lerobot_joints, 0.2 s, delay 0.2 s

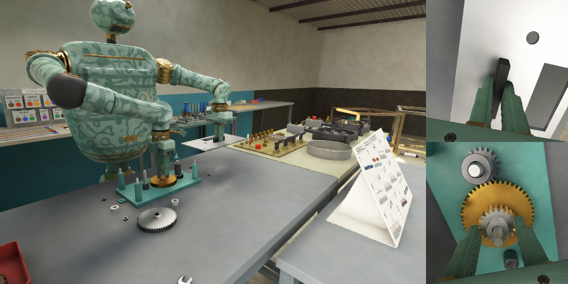R joints 85 11 -107 103 -131 87 -16, 365 0 66, 0 0 -100, 100 -8 0, 40. L joints 66 61 -70 119 111 -111 0, 399 282 143, 0 0 -100, -100 3 0, 11. Torso joints 368. Base. Camera 1049 -484 399, -64 72 -26, 74 67 1
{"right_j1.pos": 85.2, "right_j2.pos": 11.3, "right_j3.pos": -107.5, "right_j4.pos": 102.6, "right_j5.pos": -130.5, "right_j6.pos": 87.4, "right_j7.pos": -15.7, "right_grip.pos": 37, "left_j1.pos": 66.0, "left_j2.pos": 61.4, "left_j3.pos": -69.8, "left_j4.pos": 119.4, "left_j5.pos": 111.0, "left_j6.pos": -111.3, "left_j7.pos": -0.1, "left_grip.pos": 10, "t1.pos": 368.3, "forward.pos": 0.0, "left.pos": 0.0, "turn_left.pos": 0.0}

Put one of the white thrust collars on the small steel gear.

{"right_j1.pos": 87.9, "right_j2.pos": 11.8, "right_j3.pos": -106.0, "right_j4.pos": 104.5, "right_j5.pos": -128.6, "right_j6.pos": 89.5, "right_j7.pos": -16.1, "right_grip.pos": 37, "left_j1.pos": 66.3, "left_j2.pos": 61.4, "left_j3.pos": -69.8, "left_j4.pos": 119.5, "left_j5.pos": 111.5, "left_j6.pos": -111.7, "left_j7.pos": 0.1, "left_grip.pos": 0, "t1.pos": 368.5, "forward.pos": 0.1, "left.pos": 0.0, "turn_left.pos": 0.0}
